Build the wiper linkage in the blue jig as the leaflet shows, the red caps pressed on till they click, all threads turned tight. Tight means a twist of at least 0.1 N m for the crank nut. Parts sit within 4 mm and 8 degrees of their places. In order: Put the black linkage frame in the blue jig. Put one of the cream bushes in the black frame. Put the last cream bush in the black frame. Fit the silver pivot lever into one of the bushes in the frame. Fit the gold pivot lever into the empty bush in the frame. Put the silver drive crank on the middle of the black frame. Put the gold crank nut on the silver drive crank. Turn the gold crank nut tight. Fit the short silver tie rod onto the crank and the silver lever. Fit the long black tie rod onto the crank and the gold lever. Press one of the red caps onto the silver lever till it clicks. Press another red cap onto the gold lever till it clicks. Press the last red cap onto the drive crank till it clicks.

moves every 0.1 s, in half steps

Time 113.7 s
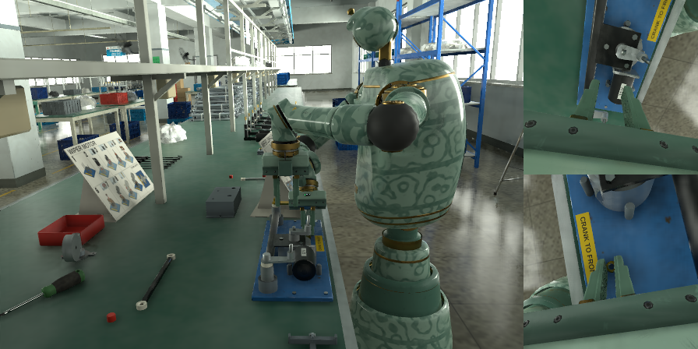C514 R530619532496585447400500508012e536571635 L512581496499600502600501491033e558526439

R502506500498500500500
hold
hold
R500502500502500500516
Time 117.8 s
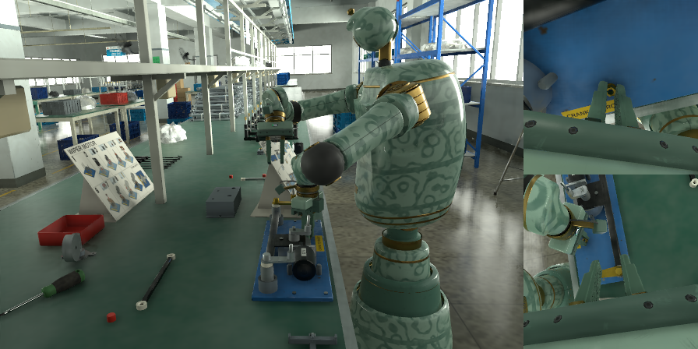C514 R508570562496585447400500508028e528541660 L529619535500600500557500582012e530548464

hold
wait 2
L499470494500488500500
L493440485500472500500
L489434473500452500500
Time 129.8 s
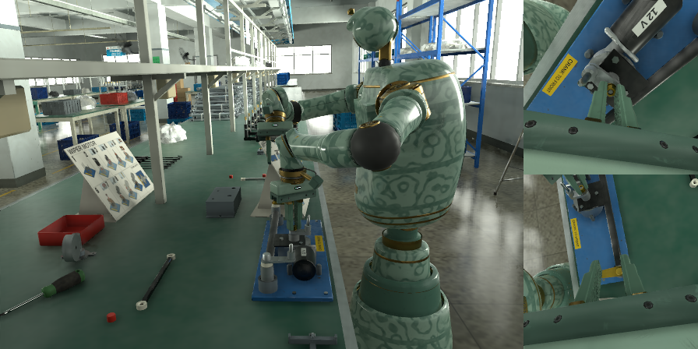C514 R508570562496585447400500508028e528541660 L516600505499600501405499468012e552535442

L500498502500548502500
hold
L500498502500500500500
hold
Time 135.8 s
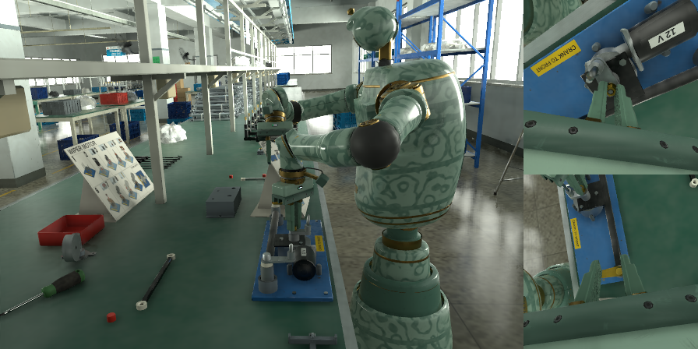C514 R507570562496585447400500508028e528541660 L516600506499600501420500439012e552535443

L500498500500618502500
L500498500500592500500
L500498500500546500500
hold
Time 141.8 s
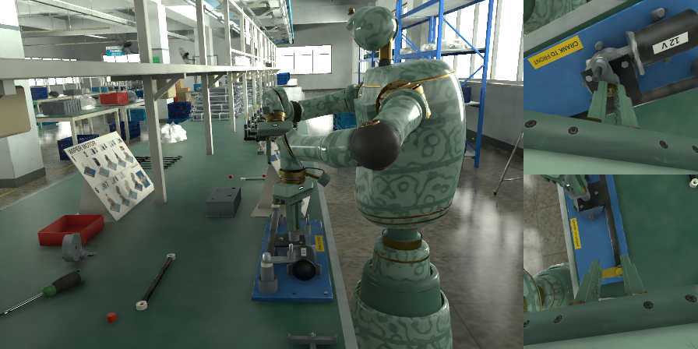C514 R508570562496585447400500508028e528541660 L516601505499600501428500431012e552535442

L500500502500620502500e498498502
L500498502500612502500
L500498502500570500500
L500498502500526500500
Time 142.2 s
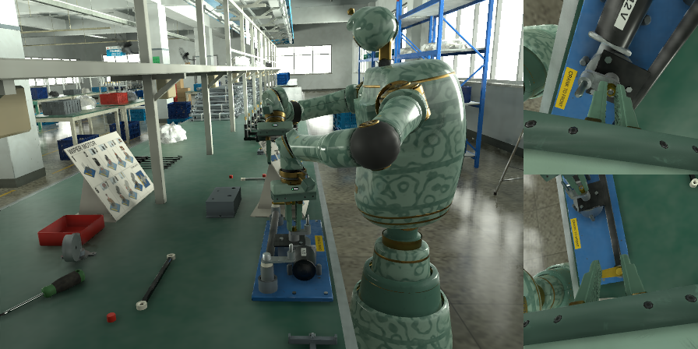C514 R508570562496585447400500508028e528541660 L516601505499600500401499488012e552535443

hold
hold
L500498502500500500510
L500498502500500500509
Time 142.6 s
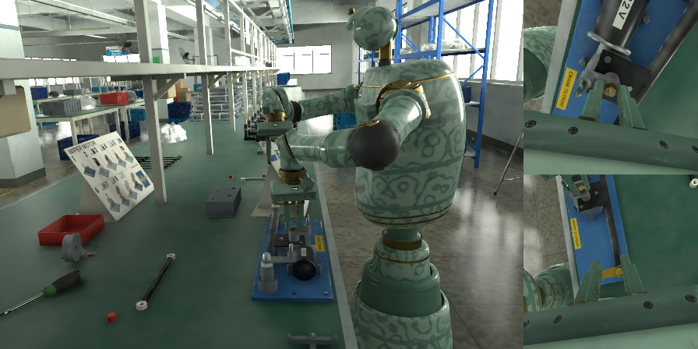C514 R508570562496585447400500508028e528541660 L516601506499600500401499489022e552535443

hold
L502500500
L502500500500472500500
L502500500500426500500
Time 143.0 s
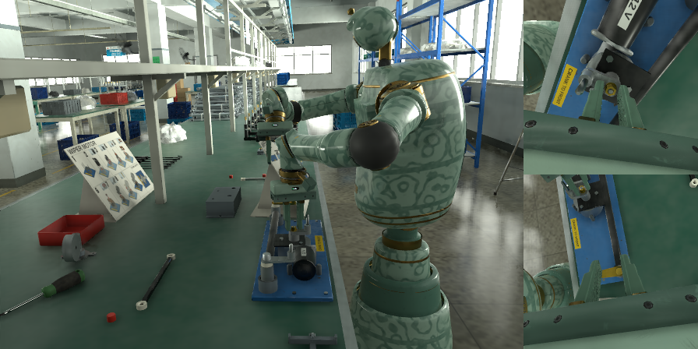C514 R508570562496585447400500508028e528541660 L516601506499600500403499474021e552535443

L502500500500394500500
L500498500502382500500
L500498500502382500500
L500500500500382500500
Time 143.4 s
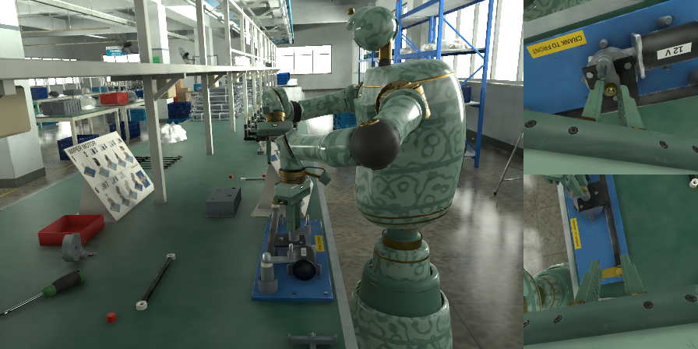C514 R508570562496585447400500508028e528541660 L516601506499600501456501410021e552534443

L502500500500382500500
L502498500500380500500
L500498498500382500500e498492500
L500500500500382500500
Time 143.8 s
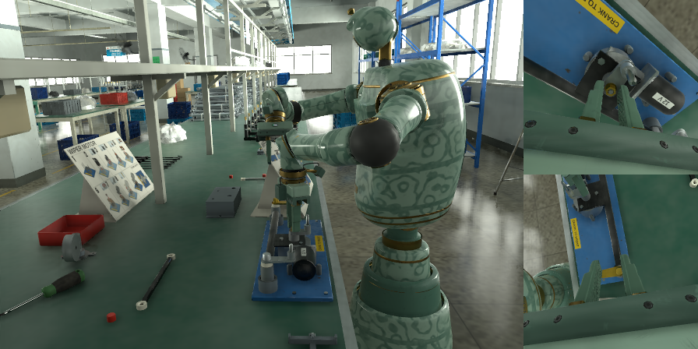C514 R508570562496585447400500508028e528541660 L516601505499600501540501408021e552534443

L500500500500382500500
L502498500500380500500
L502498500500382500500
L502500500500382500500
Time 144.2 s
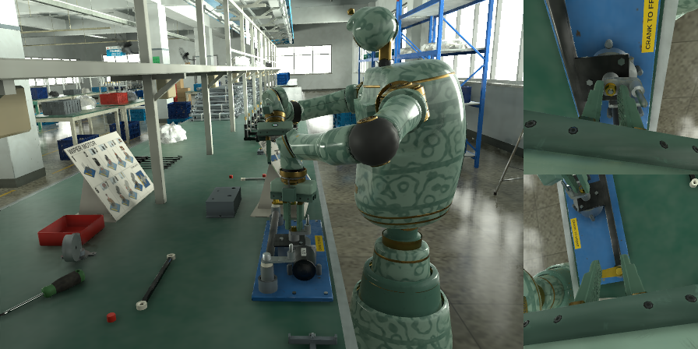C514 R508570562496585447400500508028e528541660 L516601506499600500596501472021e551533443

L500500500502382500500
L500498500502380500500e500490498
L500498500500380500500
L500500500500382498500
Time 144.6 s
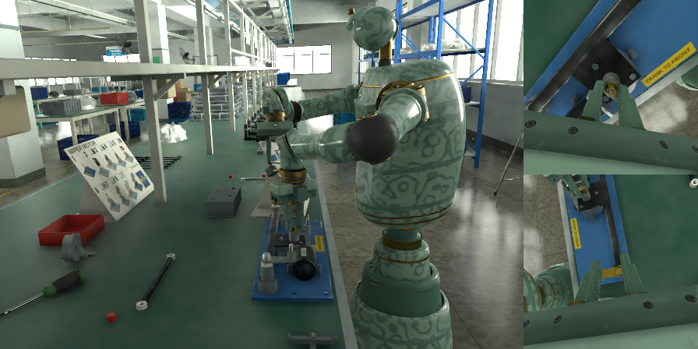C514 R508570562496585447400500508028e528541660 L516601506499600500583501556021e551532443

L502500500502382498500
L502498500500380500500
L502498500500380500500
L500500502500382500500
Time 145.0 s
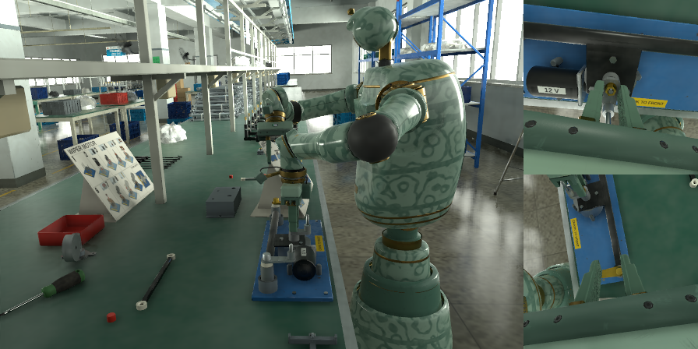C514 R508570562496585447400500508028e528541660 L516601506499600500510500599021e551531443

L500500500500382500500
L500498500502382500500e498490502
L502498500502408500479
L502498500500454500500
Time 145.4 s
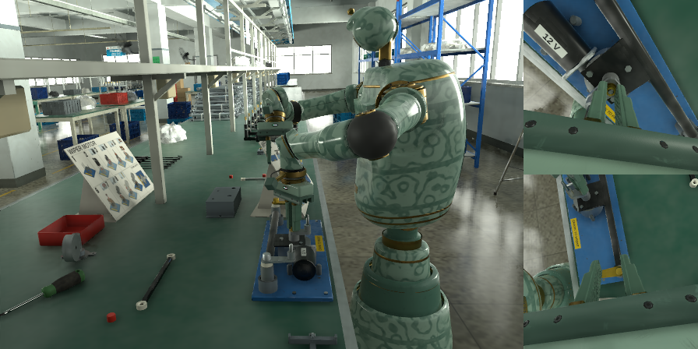C514 R508570562496585447400500508028e528541660 L516601505499600501441499581012e550530443

L502500500500488500500
hold
L500500500500526500500
L500500500500574500500
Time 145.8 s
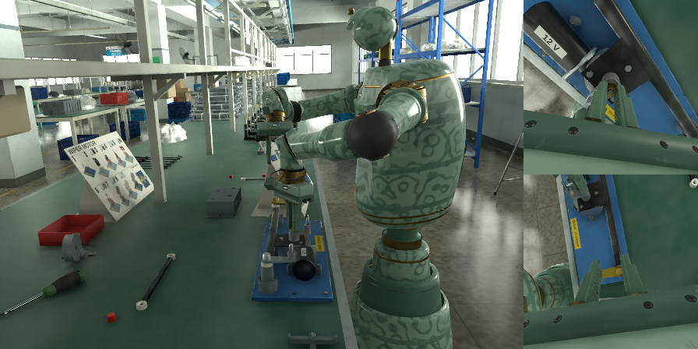C514 R508570562496585447400500508028e528541660 L516601505499600501452499588012e550530443

L500500500500608500500
L502500500500620500500
L502500500500622502500
L502500500500622502500
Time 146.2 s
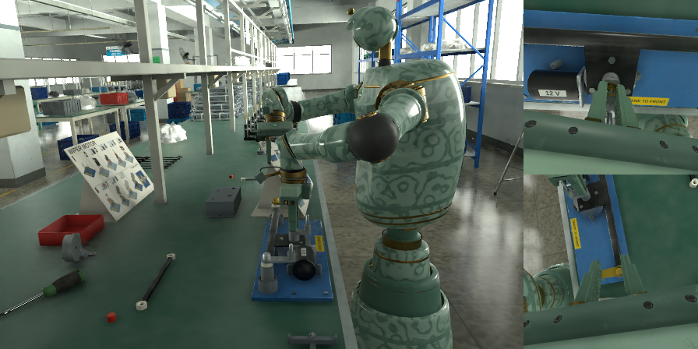C514 R508570562496585447400500508028e528541660 L516601506499600501536499593012e551531443

L502500500498620500500
L502500500498620500500
L500500500498620500500e498500500
L500500500500620500500
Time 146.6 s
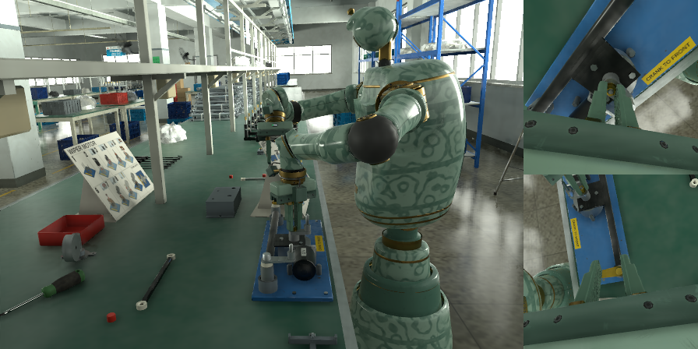C514 R508570562496585447400500508028e528541660 L516601506499600501595501531012e551532443

L500500500500622500500
L500500500500622502500
L500500500500620502500
L500500500500620502500
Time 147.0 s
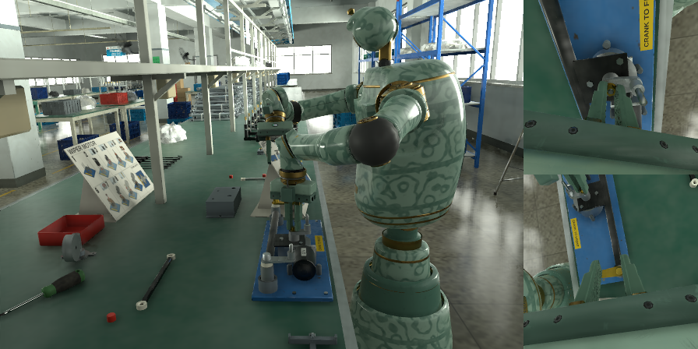C514 R508570562496585447400500508028e528541660 L516601506499600501584501446012e551533443

L500500500500622502500
L500500500500622502500e500496500
L500498500498620502500
L500498500498620502500
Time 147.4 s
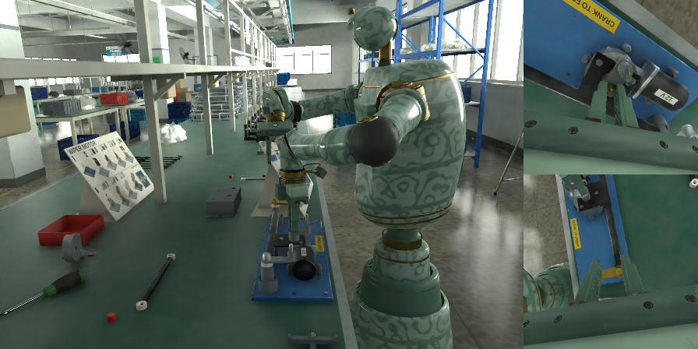C514 R508570562496585447400500508028e528541660 L516601506499600500511501401012e551533443

L500498500500620500500
L500498500500622500500
L500498500500596500500
L502498500500550500500
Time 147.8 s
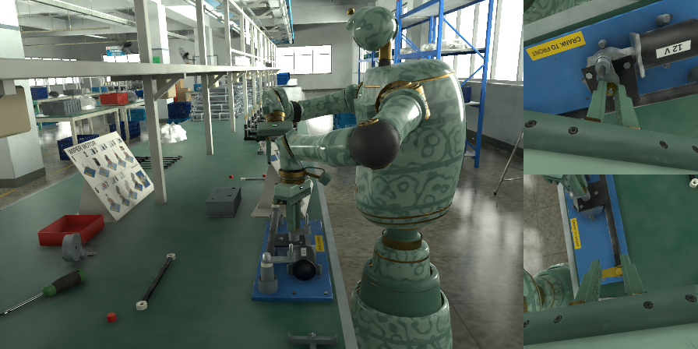C514 R508570562496585447400500508028e528541660 L516601506499600501441500419014e552534443

hold
hold
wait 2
L502498500500500500510
L502498500500500500507
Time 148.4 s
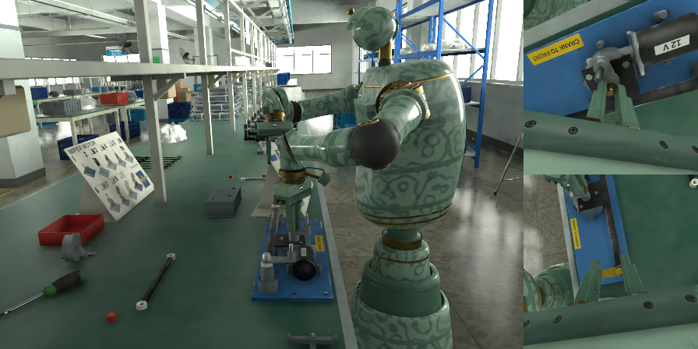C514 R507570562496585447400500508028e528541660 L516601506499600501439500421021e552534443

hold
L500500500
R509500527500500500504 L500486500
R525498573 L500462500
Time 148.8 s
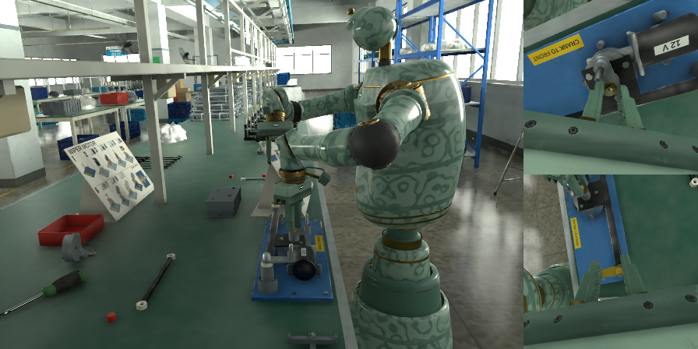C514 R508570564496585447400500508032e529541662 L516600505499600501439500421020e552534442

R539498609 L500440500
R544500621e571504606 L499430494
R542500621e584502603 L491432471
R540500617502500500500 L480440438
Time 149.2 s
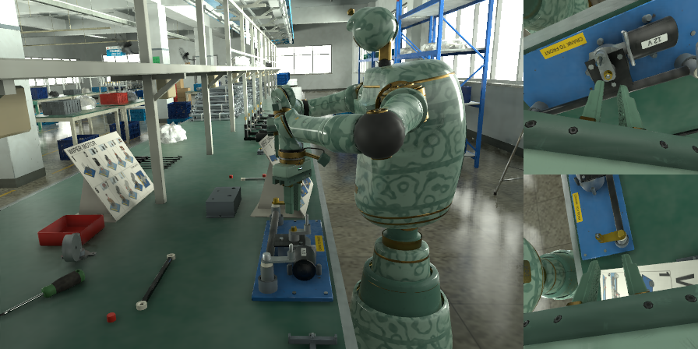C514 R516570588496584446400500508032e543541684 L515586503499600501439500421020e554529441

R542500617 L481456436
R542500619 L492478463
R540500619
R540500619
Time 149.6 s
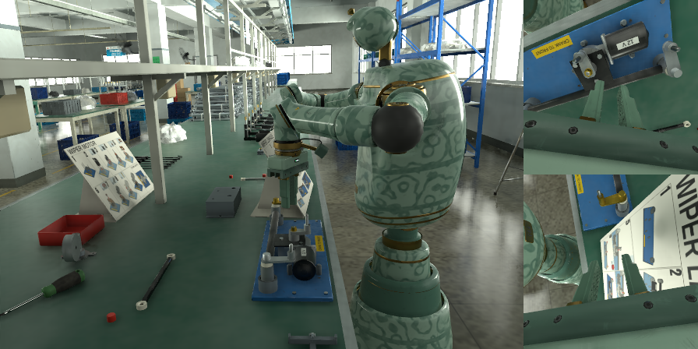C514 R524570613495584447400500508032e567537702 L513580494499600501439500421020e560526438

R533498592
R517498546
hold
hold
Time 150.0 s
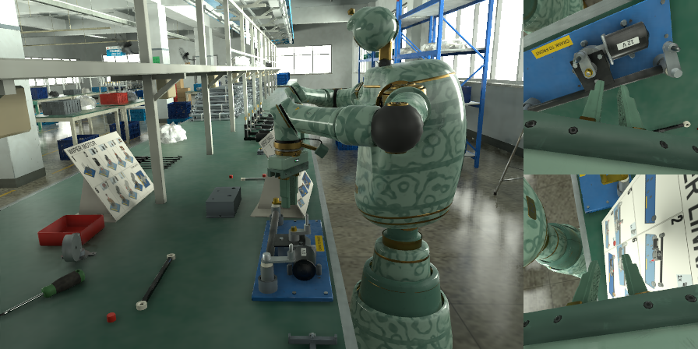C514 R528570625496585447400500508032e580533707 L513581494499600501439500421020e560526438

R500500500500500500500
hold
hold
B500496500
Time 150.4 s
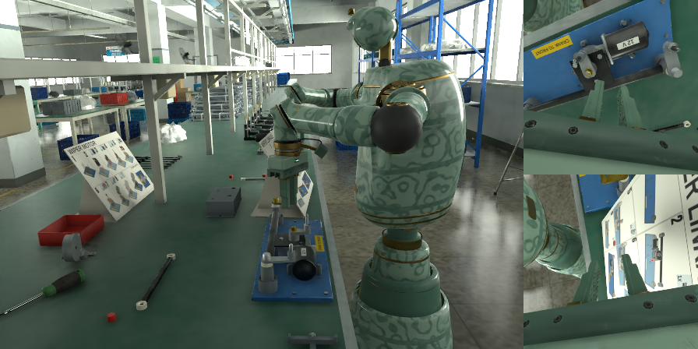C514 R528570625496585447400500508032e580533707 L513581494499600501439500421020e560526438

B500486500
B500474501
R501500508 B499468501
B499472501
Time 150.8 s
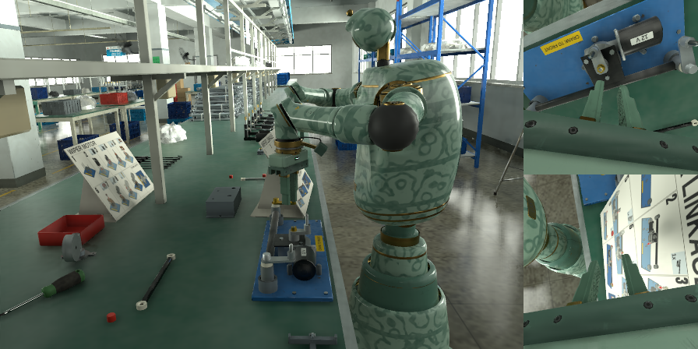C514 R529570634496585447400500508032e581533716 L514581503499600501439500421020e561526447

B500484500
hold
hold
hold
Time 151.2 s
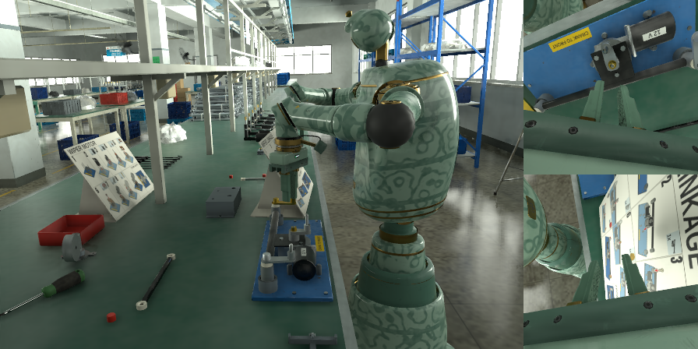C514 R529570638496585447400500508032e581533720 L514581507499600501439500421020e561526451

hold
hold
hold
R509510549506520499500
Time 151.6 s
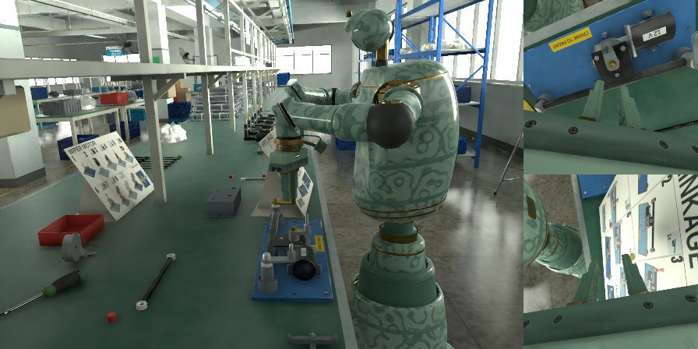C514 R529570638496585447400500508032e581533720 L514581507499600501439500421020e561526451

R520522603514540497500
R527524627517548496500
R527526627517548496500
R523526625515548493500
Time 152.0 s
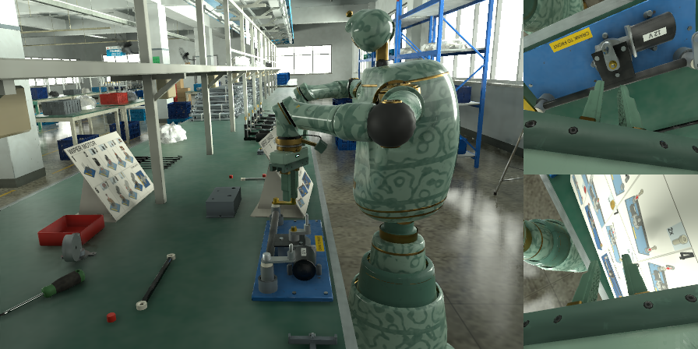C514 R534575663483590460408500539032e605521723 L515580507499600501439500421020e561526451

R523524625515548491500
R525524627515548490500e566462483
R525526625513548489500
R518528618513548487500
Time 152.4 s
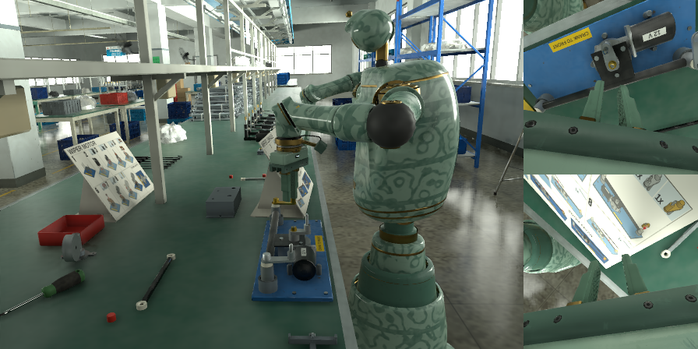C514 R539581690478594476427500568032e620511719 L515581507499600501439500421020e561527451

R507532607511548487500
R489538589510548485500
R470544573510548485500
R448550553508548485500
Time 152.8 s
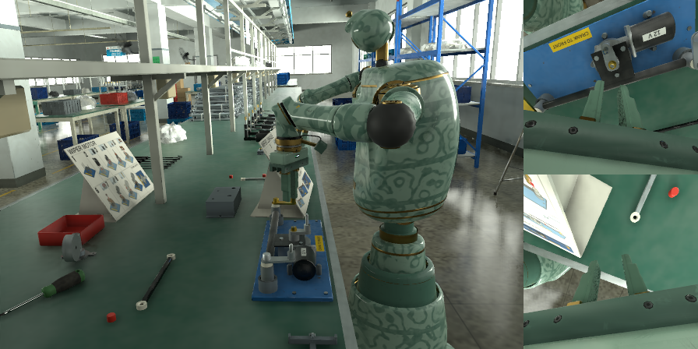C514 R537589710482598491455500589032e616512720 L515581507499600501439500421020e561527451

R430556535506548484500
R412562517506548483500
R399566504504548482500
R394566497502548484500e371600483
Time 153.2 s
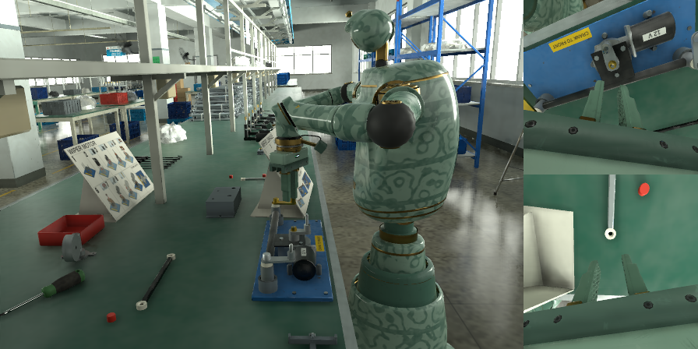C514 R521602715493600499489501599032e595530722 L515581507499600501439500421020e561527451

R398562495499544486500e377580469
R434536493501528490500
R475514493
hold
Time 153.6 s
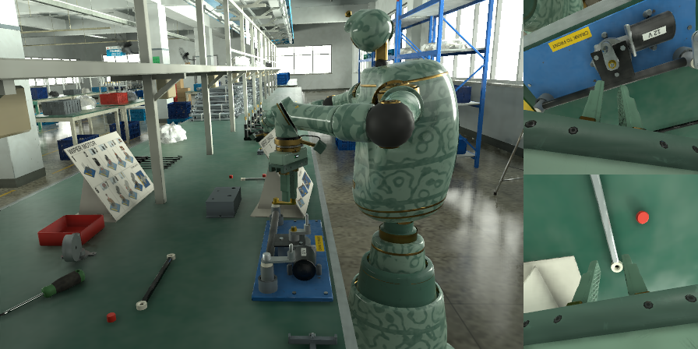C514 R507610715501600500511500599032e578541718 L514581507499600501439500421020e561526451

hold
R498500496
hold
R498500498
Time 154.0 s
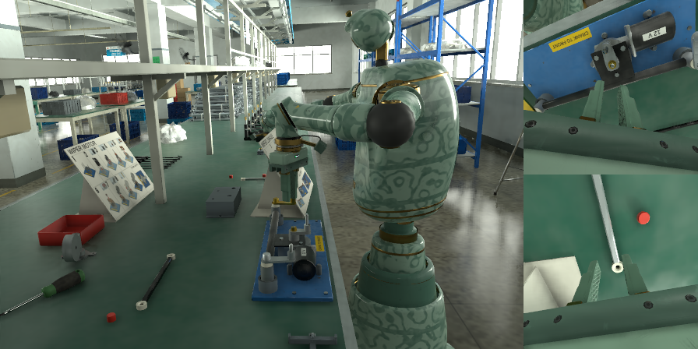C514 R507610714500600500511500599032e578541718 L514581507499600501439500421020e561526451

R496498498
hold
hold
hold
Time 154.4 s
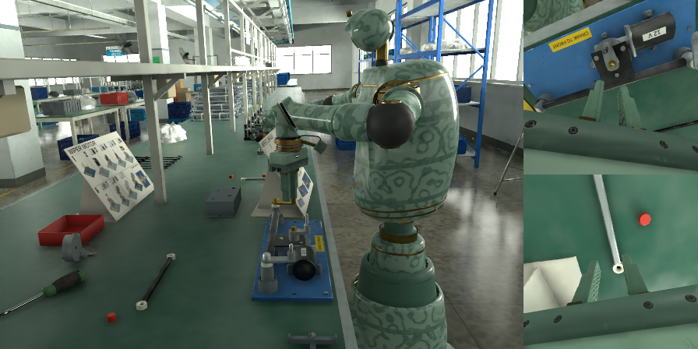C514 R506610714500600500511500599032e578541718 L514581507499600501439500421020e561526451

R489536505500500502500
R479568512500498502500
R483570510
R491552505
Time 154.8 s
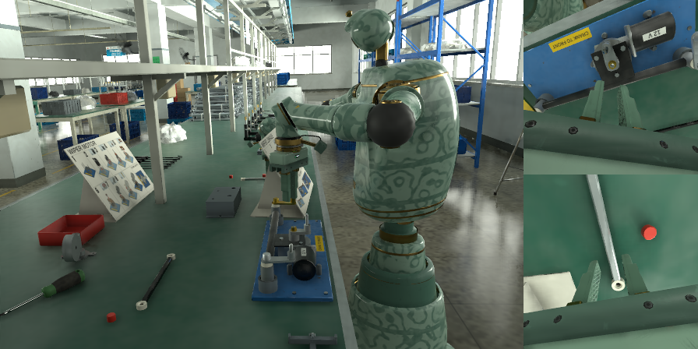C514 R503621715500600500509500600032e574546715 L514581507499600501439500421020e561526451

R500526502
R502508500
hold
R500498500500500500468
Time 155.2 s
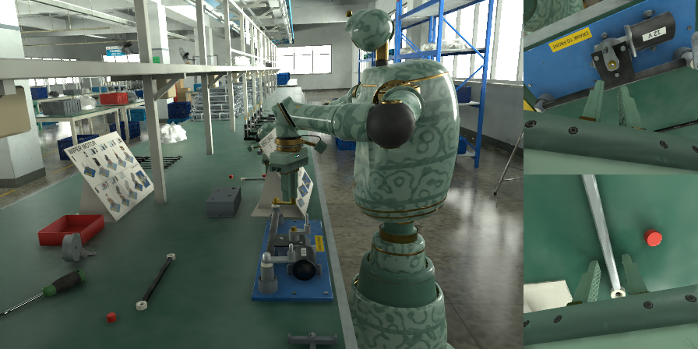C514 R503624716500600500509500600032e573548714 L514581507499600501439500421020e561526451

hold
hold
hold
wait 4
R502498502
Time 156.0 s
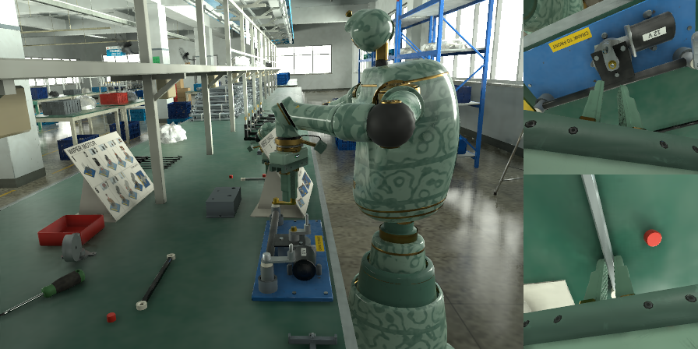C514 R503624716500600500509500600011e573548714 L514581507499600501439500421020e561526451

hold
hold
hold
R518462502500494502500
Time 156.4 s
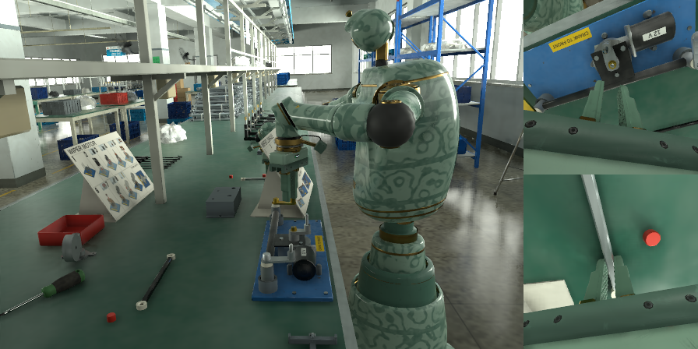C514 R504624716500600500509500600011e573548714 L514581507499600501439500421020e561526451

R540428506500486502500
R569414511500476500500
R591418513500466498500
R603420517500458498500
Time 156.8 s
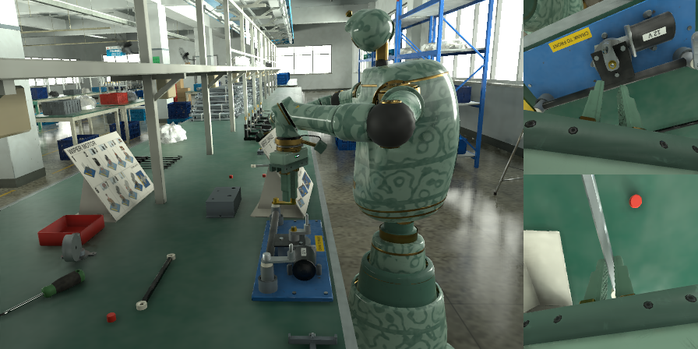C514 R519606719499600501489499599011e588536721 L514581507499600501439500421020e561526451

R605422515500458498500
R605422515500458498500
R605422515500458500500
R605422515500458500500e603418478
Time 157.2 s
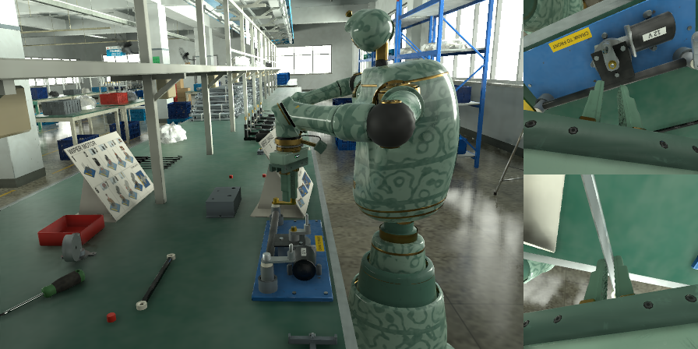C514 R540590723499600501460499592011e609517722 L514581507499600501439500421020e561526451

R603422513500458498500
R592428504500458498500
R575438490500458498500
R553448469498458498500
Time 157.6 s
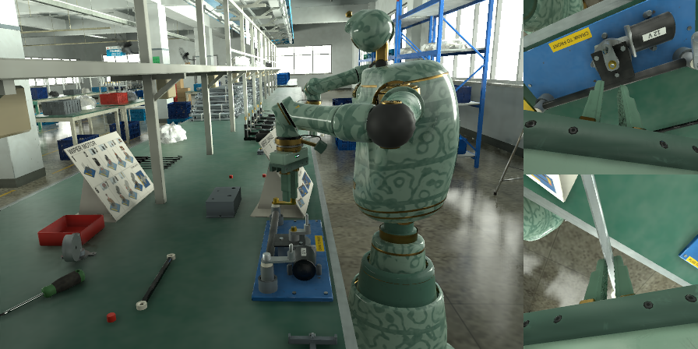C514 R558576722499600501434499575011e627504715 L515581507499600501439500421020e561527451

R531458451498458498500
R505472430500458498500
R485482412500458500500e487508509
R467492396500458500500e459520524
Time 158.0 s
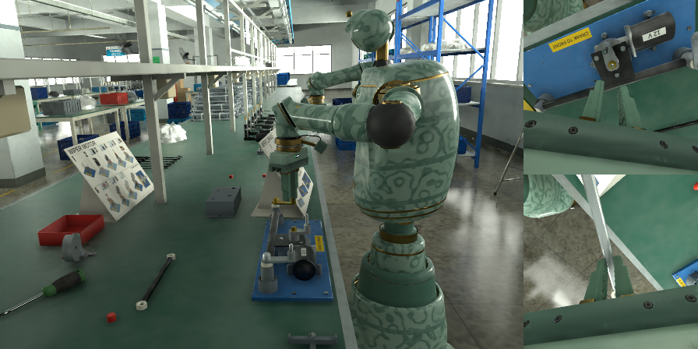C514 R557570707500600501415499552011e630502713 L515581507499600501439500421020e561527451

R455496387500458500500e430534535
R450500382500458498500e403552542
R450500382500458498500e381578542
R450502382498458500500
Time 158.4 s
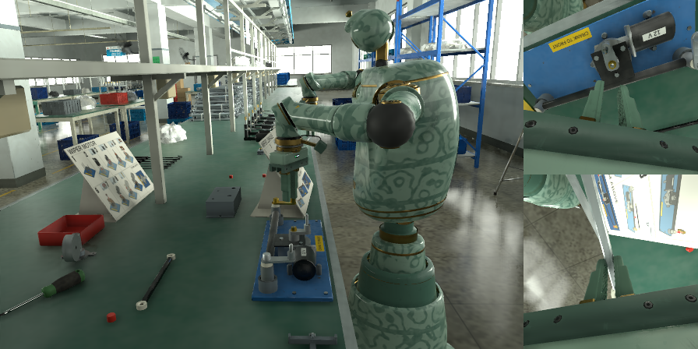C514 R547570682500600502403500524011e610514721 L514581507499600501439500421020e561527451

R450500384498458500500
R448500384500460500500e320620475
R444498384500460502500e330564454
R446498382500458502500e345512442
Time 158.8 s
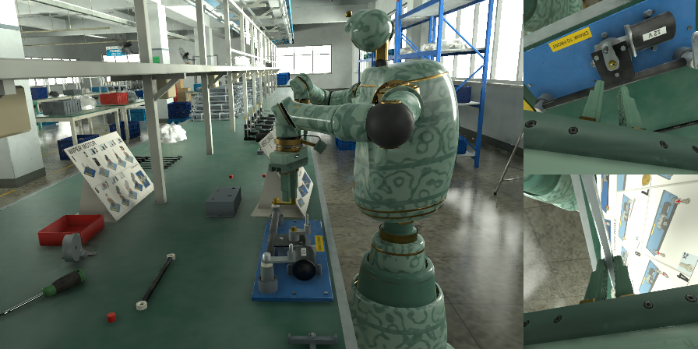C514 R536570656500600501400500494011e575536718 L514581507499600501439500421020e561527451

R453498389500460500500e368492438
R471500431500476500500e422492460
R491500475
hold
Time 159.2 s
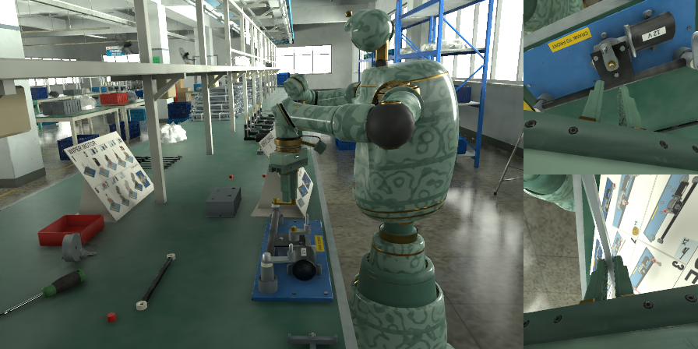C514 R530570644500600502402500479011e556535708 L514581507499600501439500421020e561527451

R502498502
hold
B500503498
B499508495
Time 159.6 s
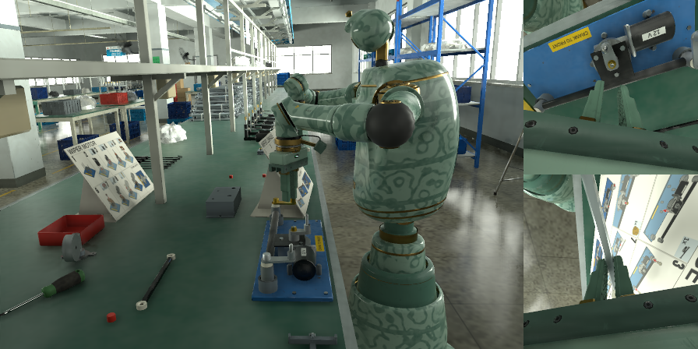C514 R531570644500600501402500480011e556535708 L514581507499600501439500421020e561526451

B498513491
B497518488
B496524485
B495530481
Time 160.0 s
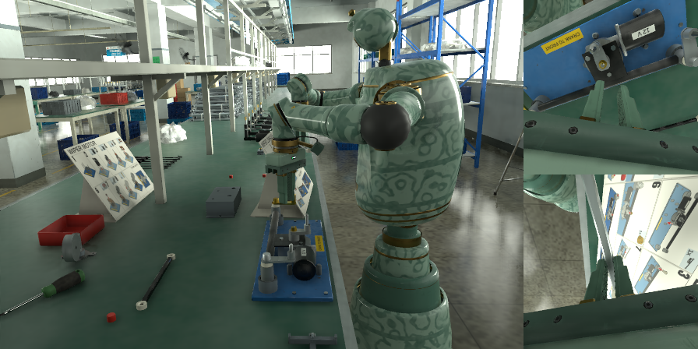C514 R534570638500600501401500484011e561535703 L512581502499600501436500423020e557526445

B495534478
B494538476
B494542474
B493545471
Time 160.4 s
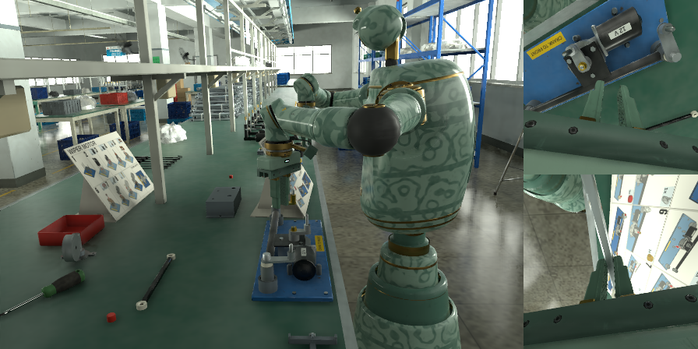C514 R539570627500600501400500491011e571535690 L507581493499600501430500428020e548527433

B493548469
B493551467
B493553466
B493554465
